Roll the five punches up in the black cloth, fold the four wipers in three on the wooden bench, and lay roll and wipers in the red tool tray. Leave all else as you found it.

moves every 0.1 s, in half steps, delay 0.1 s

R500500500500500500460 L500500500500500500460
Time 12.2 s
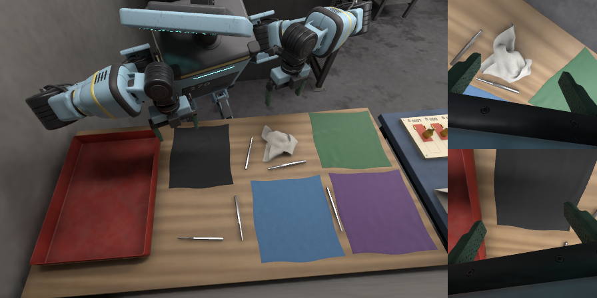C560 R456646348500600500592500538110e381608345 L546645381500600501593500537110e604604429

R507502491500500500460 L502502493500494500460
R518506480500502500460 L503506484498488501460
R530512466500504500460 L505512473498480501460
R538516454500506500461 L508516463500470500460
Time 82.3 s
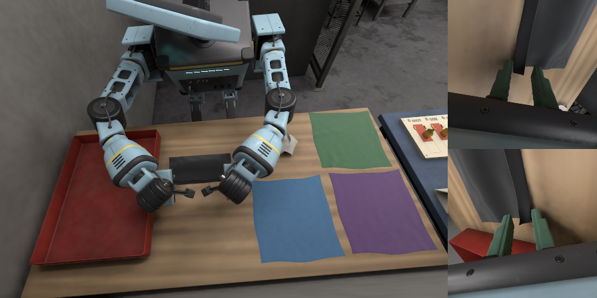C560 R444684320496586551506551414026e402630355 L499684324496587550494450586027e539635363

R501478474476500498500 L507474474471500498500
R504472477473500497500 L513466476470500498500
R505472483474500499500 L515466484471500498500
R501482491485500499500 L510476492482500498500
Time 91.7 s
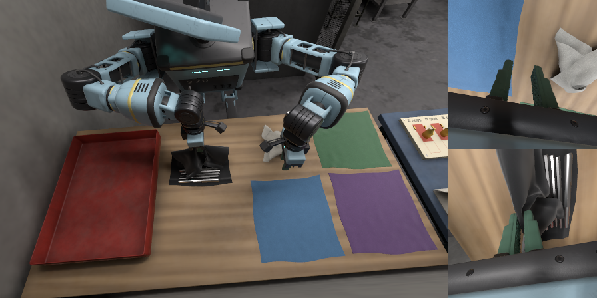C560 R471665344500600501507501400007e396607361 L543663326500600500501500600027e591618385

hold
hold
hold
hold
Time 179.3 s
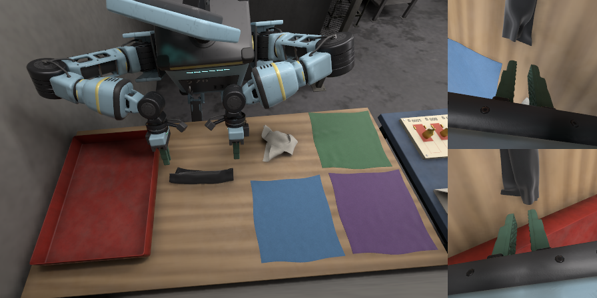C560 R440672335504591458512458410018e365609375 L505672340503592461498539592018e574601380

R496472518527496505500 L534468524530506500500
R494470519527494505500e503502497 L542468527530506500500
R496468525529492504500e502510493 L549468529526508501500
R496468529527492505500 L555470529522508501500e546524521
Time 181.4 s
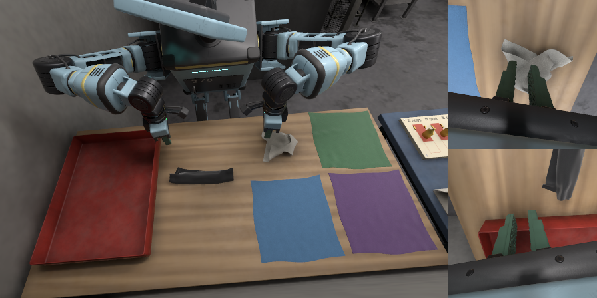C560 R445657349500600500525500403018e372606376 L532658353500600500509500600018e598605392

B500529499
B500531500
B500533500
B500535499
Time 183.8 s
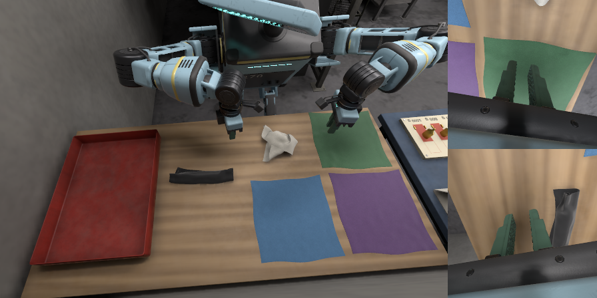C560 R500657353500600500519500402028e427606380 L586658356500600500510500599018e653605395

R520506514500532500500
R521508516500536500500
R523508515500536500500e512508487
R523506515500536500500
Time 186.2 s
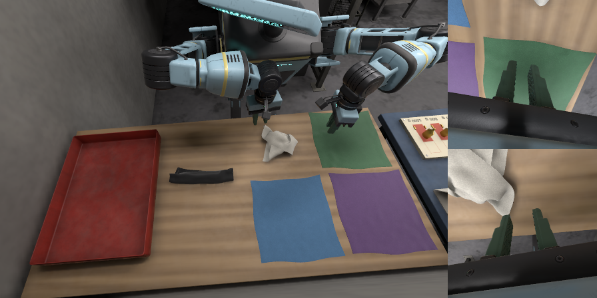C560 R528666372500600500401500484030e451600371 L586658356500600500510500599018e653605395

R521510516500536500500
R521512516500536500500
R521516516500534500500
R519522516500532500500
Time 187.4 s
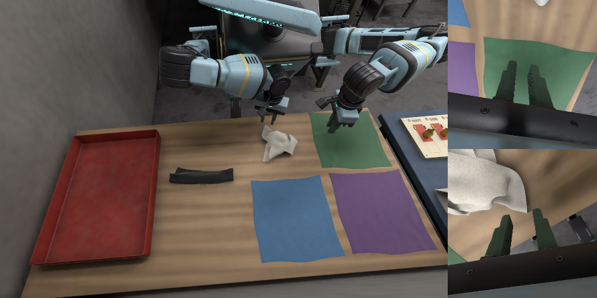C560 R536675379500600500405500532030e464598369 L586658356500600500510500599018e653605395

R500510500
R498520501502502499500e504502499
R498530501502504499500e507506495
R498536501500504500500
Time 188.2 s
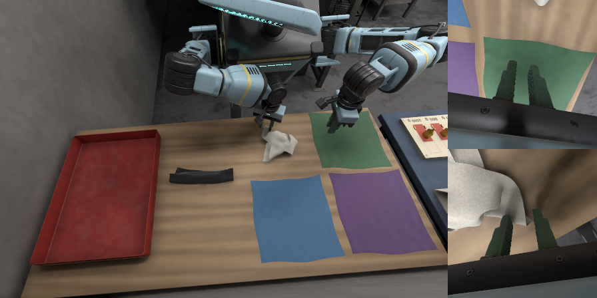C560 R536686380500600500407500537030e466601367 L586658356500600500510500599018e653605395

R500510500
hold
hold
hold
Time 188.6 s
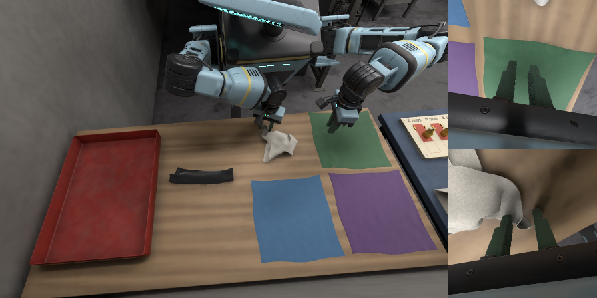C560 R536688380500600500407500537029e467602366 L586658356500600500510500599018e653605395

R500504500
hold
hold
R500504500500500500497
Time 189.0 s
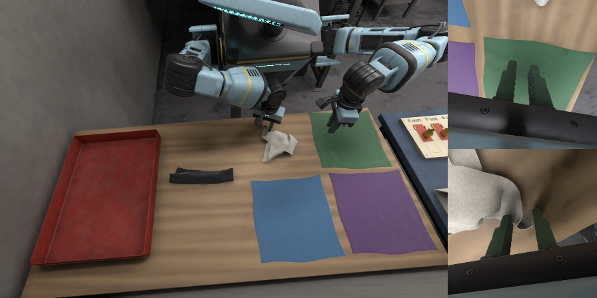C560 R536688380500600500407500537029e467602366 L586658356500600500510500599018e653605395

hold
R498504501501502502497
hold
R498504501501500502497
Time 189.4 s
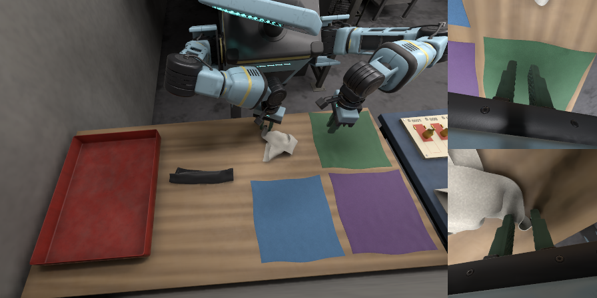C560 R536688380500600500407500537024e467602366 L586658356500600500510500599018e653605395

hold
R496504501500500500497
hold
R498504501503500501497
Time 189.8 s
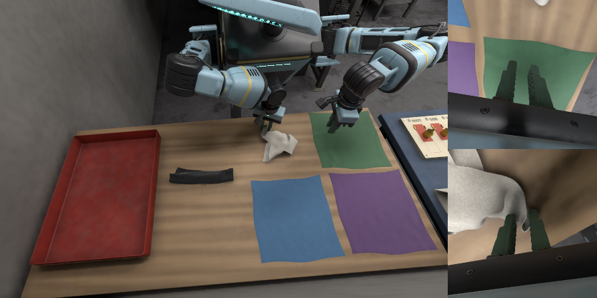C560 R536688380501600499407501537019e467602366 L586658356500600500510500599018e653605395

hold
R498504501501500502497
hold
R498504501501500502497
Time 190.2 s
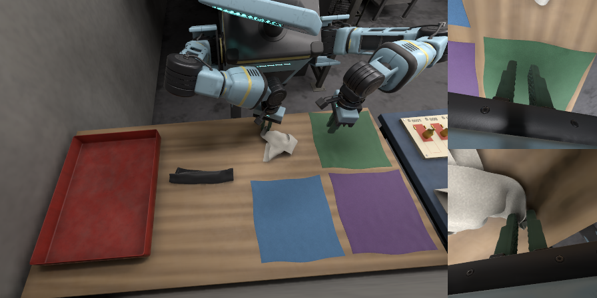C560 R536688380500600500407501537014e467602366 L586658356500600500510500599018e653605395

hold
R498504501500500500497
hold
R496504501503500501497
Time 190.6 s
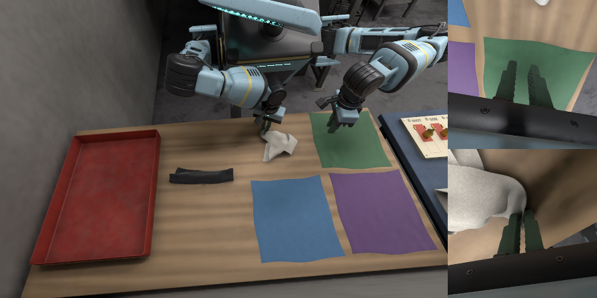C560 R536688380501600499407501537008e467602366 L586658356500600500510500599018e653605395

hold
R500504500500500500500
hold
hold
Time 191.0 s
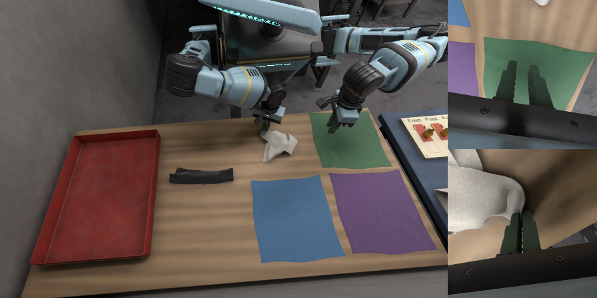C560 R536688380500600500407501537004e467602366 L586658356500600500510500599018e653605395

R495488498501494502500 L497502499500500500512
R490474497501488502500 L495504498
R485468493500478500500 L491504499
R479468489500468500500 L489504498
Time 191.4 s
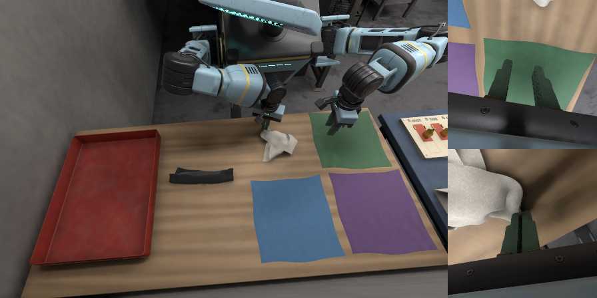C560 R534684379500600500405500531003e465601367 L586658356500600500510500599030e653605394

R475476486502464499497 L487506499500498500500
R475484484500464500500 L489506498
R475488484500464500500 L489506498
R475492486500464500507 L489506498
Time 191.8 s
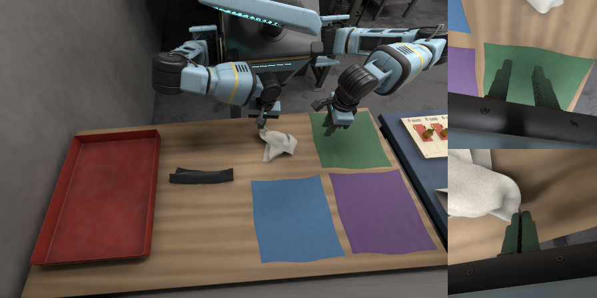C560 R529679376500600500400500504002e457602368 L583659356500600500509500600030e651605393

R474494486500464500500 L489506498
R473494484500462500500e471504509 L489506498
R475494484500462500500 L489506498
R477494485500464500500 L489506498500498500500
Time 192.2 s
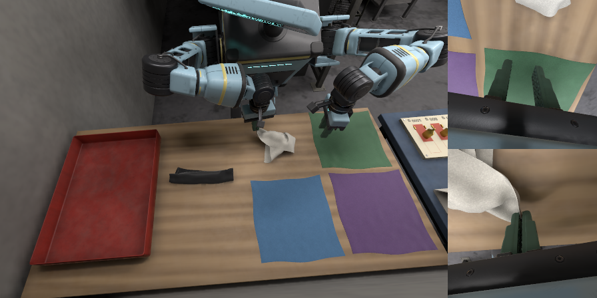C560 R523678373500600500403500476002e450604369 L580661355500600500510500600030e649605391

R477494483500464500500 L489506498
R477496483500464500500 L489506498
R479496482498464501500 L489506498
R480496480498464501500 L489506498
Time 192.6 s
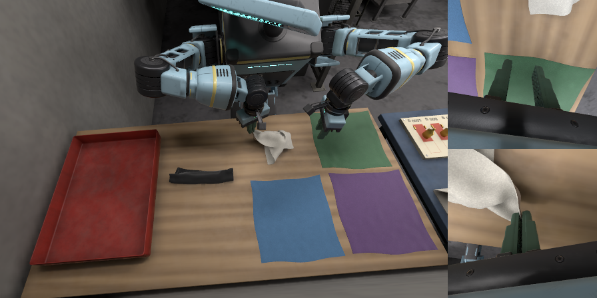C560 R518677369500600500413500451002e444606371 L578662355500600500509500600030e647606389

R480498480500464500500 L489506498500498500500
R479498478500464500500 L489506498
R481498477500464500500 L489506498
R483500478501464502500 L489506498
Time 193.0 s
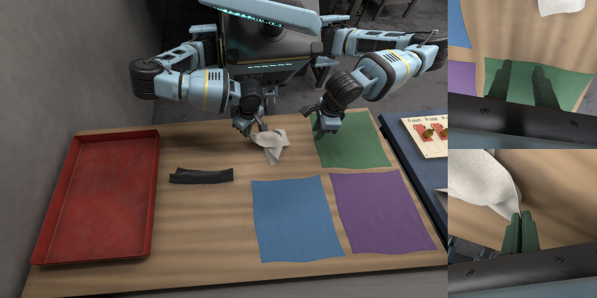C560 R514676364500600500430500429002e439609372 L575663354500600500508500600030e645606388

R485500476500464500500e489506504 L489506498
R486500473500464500500 L488506496
R486500473500462500500 L486506497500498500500
R486502473500462500500 L487506499
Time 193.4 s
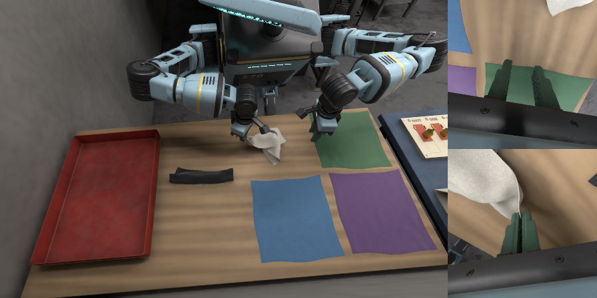C560 R510676359500600500452500412002e436611373 L573664353500600500508500600030e643606386

R486502473498464501500 L489506498
R488502473498464501500 L489506498
R489500476500468500500 L490506497
R491500480500472500500 L491504499
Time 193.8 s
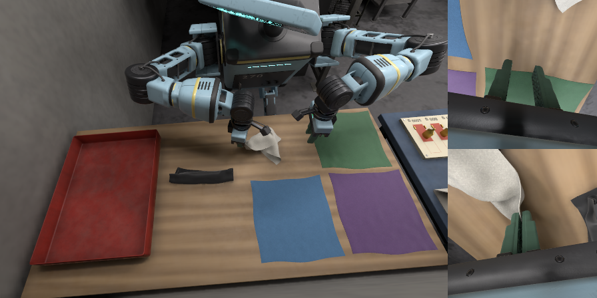C560 R507676353500600500478500402003e434614373 L570666353500600500507500600030e641606384

R492502484500478500500 L494502500
R493500488500484500500 L496502500500498500500
R498500494500492500500
R499500498
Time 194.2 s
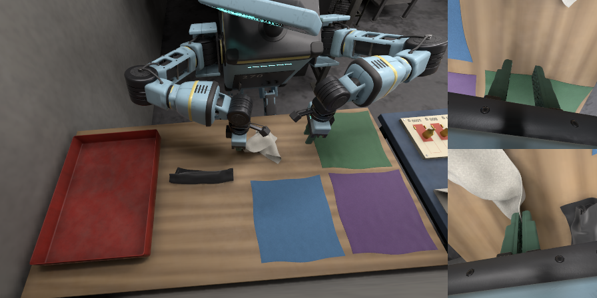C560 R506676350500600500493500400003e433616373 L569666353500600500506500600030e639607383

hold
hold
R500500500500504500500 L491502505500492500494e494492500
R500500500500508500500e501492502 L481504511500484500500e484488497
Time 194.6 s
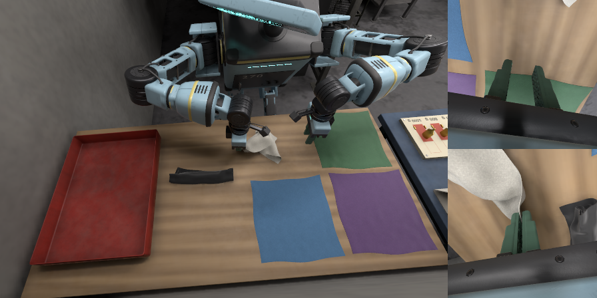C560 R506676350500600500493500400003e433616373 L569667353500600500505500600030e639607383

R500500500500510500500 L469504516500476500500e478488493
R500500500500514500500 L465506519500470500500e476488492
R500502500500516500500 L463506520500468500500
R500500500500514500500 L463506520501468502500
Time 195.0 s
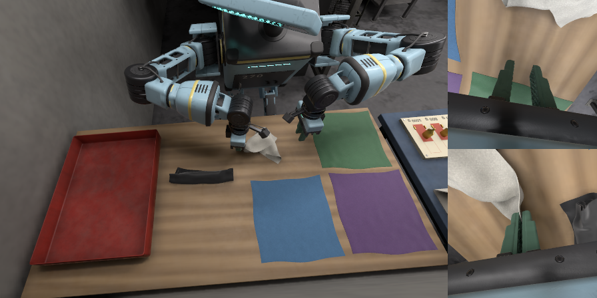C560 R506677350500600500484500401003e433615373 L562668357501600500486500599024e635604382

R500498500500514500500 L463506522501466502500
R500500500500516500500 L463508522500466500500
R500500500500516500500 L463508522500468500500
R500500500500516500500 L465510519500468500500
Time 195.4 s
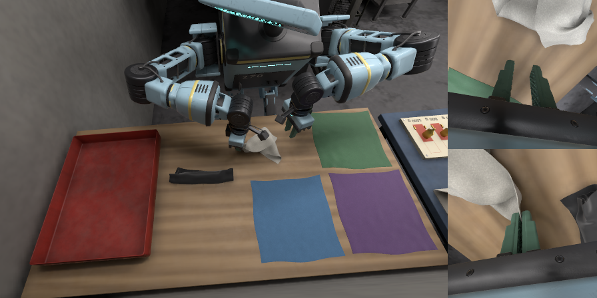C560 R506676350500600500472500404003e433614373 L554669361500600500461500592024e628602380

R501500502500516500500 L468512518501466502500
R500500500500514500500 L470514517501466502500e470486498
R500500500500514500500 L472518517500468500500e470486498
R500500500500516500500 L476520515500468500500
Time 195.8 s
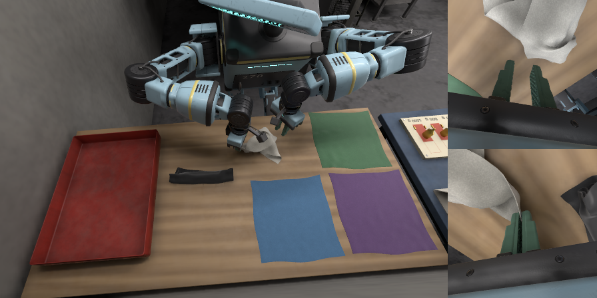C560 R506676350500600500462500408003e433614373 L547672365500600500439500579024e621599379

R500500500500514500500 L481522513500470500500
R500500500500512500500 L484522510500476500500
R500500500500510500500 L488516509500480500500
R500500500500506500500 L491512505501486502500
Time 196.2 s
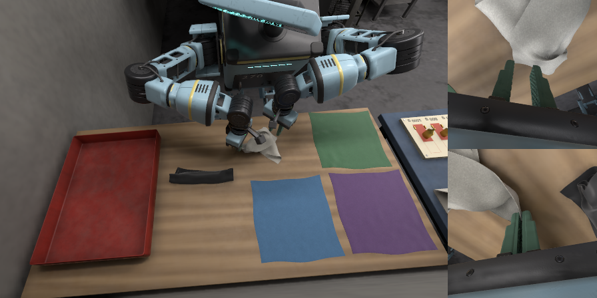C560 R506676350500600500452500412003e433614373 L543677368501600500424500565024e616599378

hold
L500502500500498500500
hold
hold
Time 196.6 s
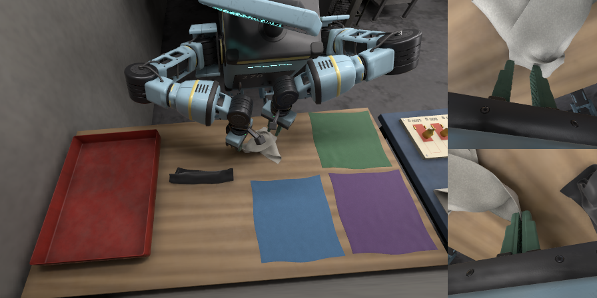C560 R506676350500600500451500413003e433614373 L542678368500600500421500561024e615599378

L500508500500498500500
L502516499
L501526497500496500500
L501532497500494500500
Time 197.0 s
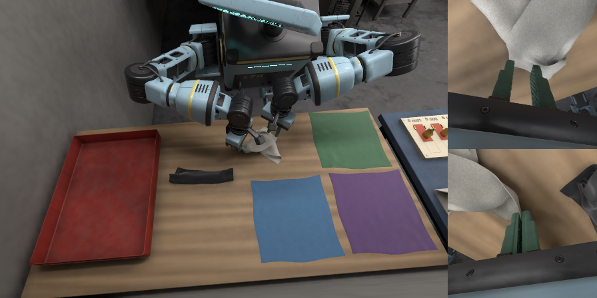C560 R506676350500600500451500413003e433614373 L542680368500600500420500560024e615600377

L501534497500494500500
L503532497500494500500
L503526497500496500497
L501516497500498500500
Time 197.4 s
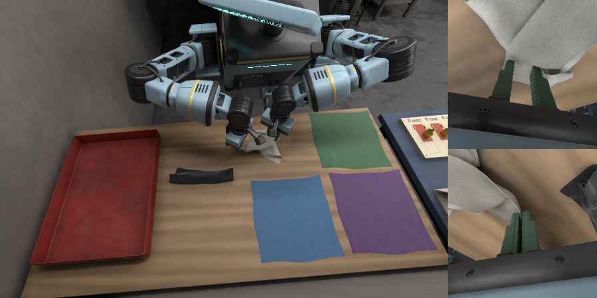C560 R506676350500600500451500413003e433614373 L543687368500600500417500556024e614603376

L500508500500498500500
hold
hold
hold
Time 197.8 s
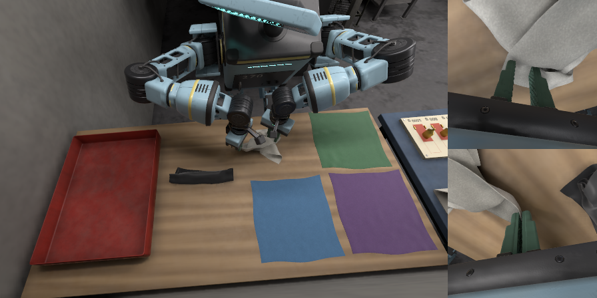C560 R506676350500600500451500413003e433614373 L543688368500600500417500555021e614604375

hold
L502490499
L502476499
L512474504
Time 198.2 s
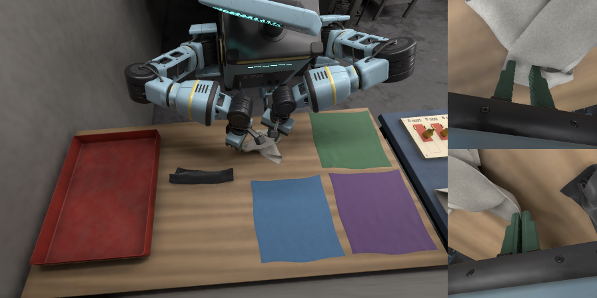C560 R506677350500600500451500413003e433614373 L543687368500600500417500555021e614604375

L522482507e519482512
L517492505
L505498502
hold
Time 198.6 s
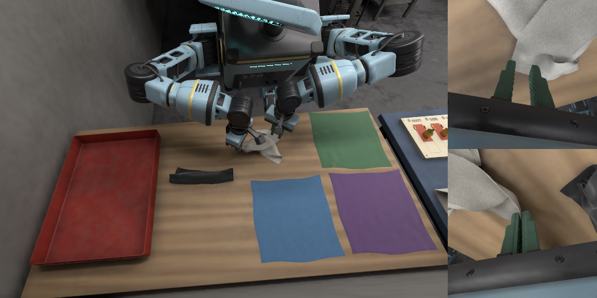C560 R506676350500600500451500413003e433614373 L546684369500600500417500555021e617600377

hold
L500510500
L500522500
L500526500
L500524500
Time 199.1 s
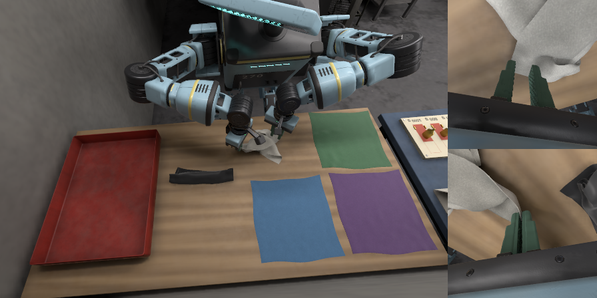C560 R506676350500600500451500413003e433614373 L546686369500600500417500555021e617602377

L500514500
hold
hold
L500504500500500500497
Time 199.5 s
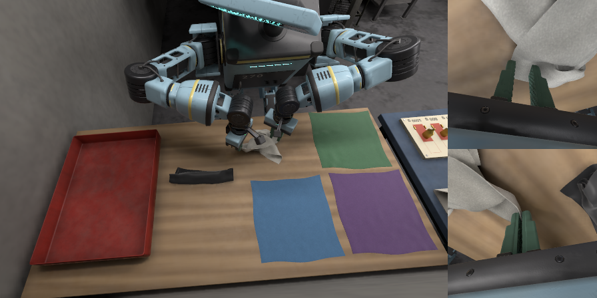C560 R506676350500600500451500413003e433614373 L546689369500600500417500555021e616603376

hold
L502504499499500498497
hold
L502504499499500498497
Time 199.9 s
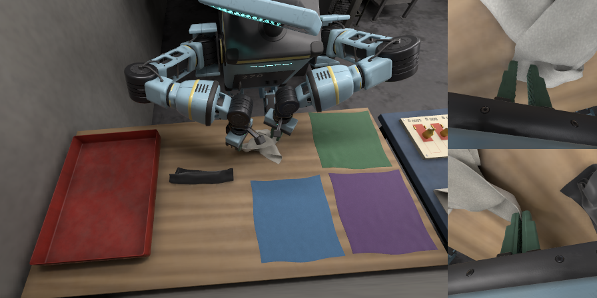C560 R506676350500600500451500413003e433614373 L546689369500600500417500555016e616603376

hold
L502504499500500500497
hold
L502504499501500497497
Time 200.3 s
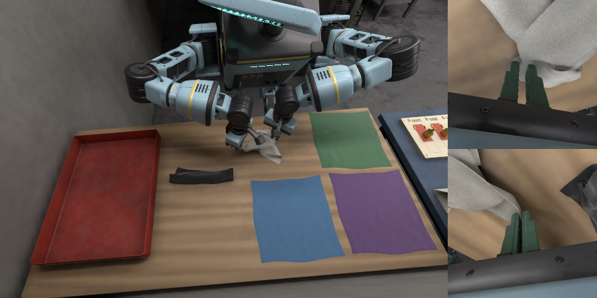C560 R506676350500600500451500413003e433614373 L546689369499600500417500555011e616603376

hold
hold
L502504499500500500500
hold
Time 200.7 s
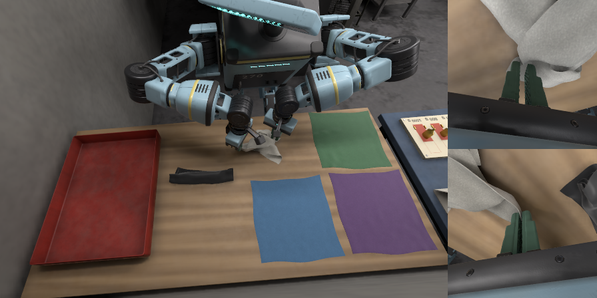C560 R506676350500600500451500413003e433614373 L546689369500600500417500555009e616603376

hold
L502480499
L503460501
L500468500
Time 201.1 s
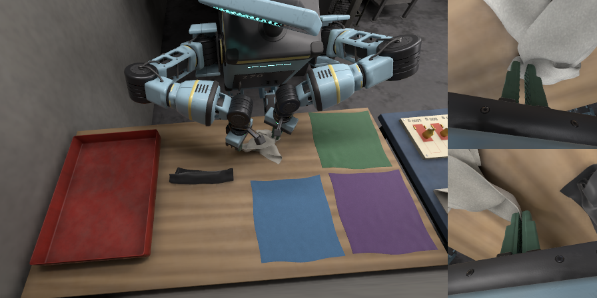C560 R506677350500600500451500413003e433614373 L546686369500600500417500555009e617603376

L500490500500500500497
hold
L500500500
hold
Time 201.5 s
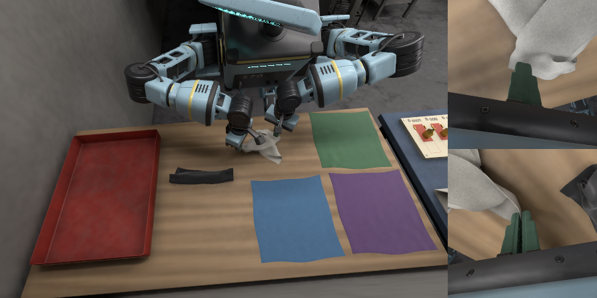C560 R506676350500600500451500413003e433614373 L546683369500600500417500555000e617601377

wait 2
L499500503500500500534
L500502504
L498502505
L498502505
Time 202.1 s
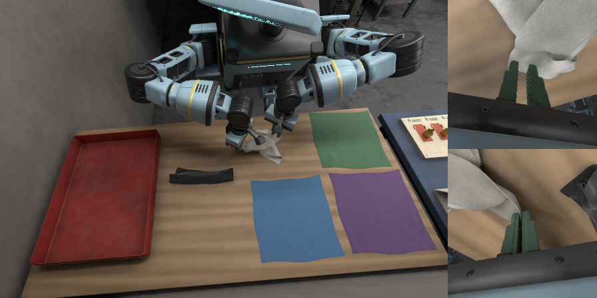C560 R506676350500600500451500413003e433614373 L546683369500600500417500555020e617601377

hold
hold
hold
L500512500
L500522500
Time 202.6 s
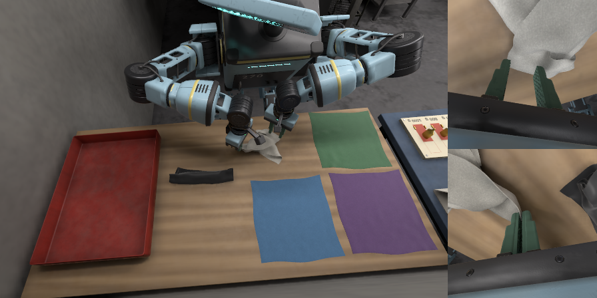C560 R506676350500600500451500413003e433614373 L545683370500600500417500555034e617601377

L500526500
L500524500
L500516500
hold
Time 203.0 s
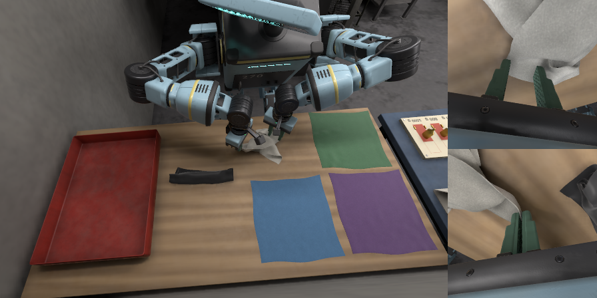C560 R506676350500600500451500413003e433614373 L545688370500600500417500555034e616603376

hold
L500504500499500498496
hold
L500504500500500500496
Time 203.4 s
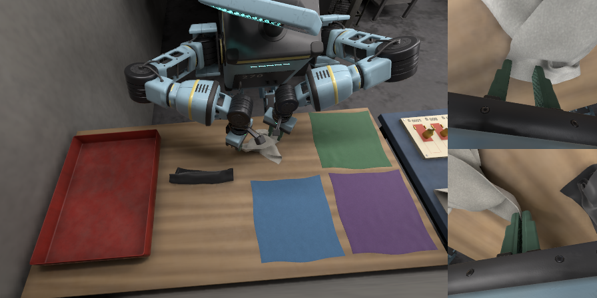C560 R506676350500600500451500413003e433614373 L545688370500600500417500556030e616603376

hold
L502504499499500498496
hold
L504504499501500497496
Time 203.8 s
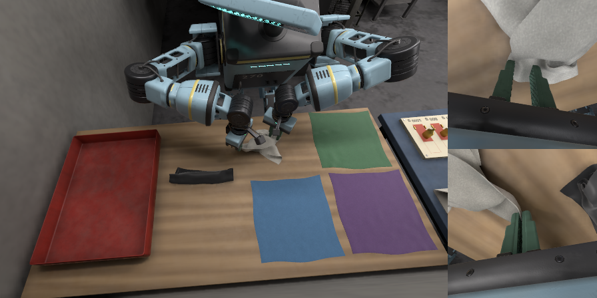C560 R506676350500600500451500413003e433614373 L545688370499600500417500556023e616603376

hold
L502504499500500500496
hold
L502504499499500498496
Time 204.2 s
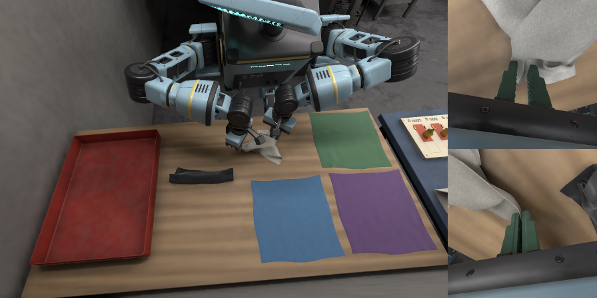C560 R506676350500600500451500413003e433614373 L545688370499600500417499556016e616604376

hold
L502504499499498498497
hold
L504504499500500500497
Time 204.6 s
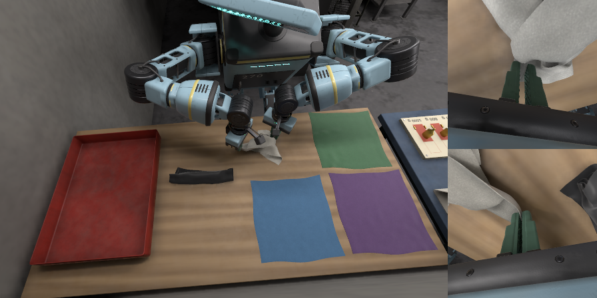C560 R506676350500600500451500413003e433614373 L545688370500600500417500555009e616603376

hold
L502504499501500497497
hold
hold
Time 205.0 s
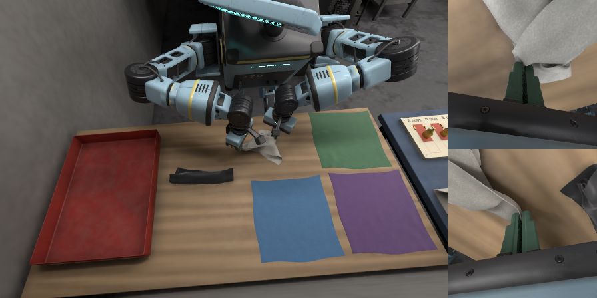C560 R506676350500600500451500413003e433614373 L545688370500600500417500556003e616603376

L502504499500500500506
hold
hold
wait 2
R504492505500498500500 L506494500500502500500
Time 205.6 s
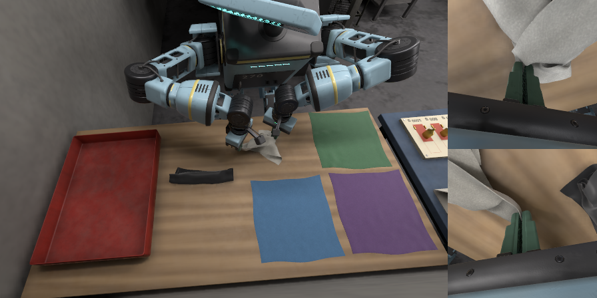C560 R506676350500600500451500413003e433614373 L545688370500600500417500556003e616603376

R507482512500496500500 L511480500500506500500
R511472519500494500500 L513464501500512500500
R513466523502492499500 L516454503500514500500
R511462524504492500500 L518450502500514500500
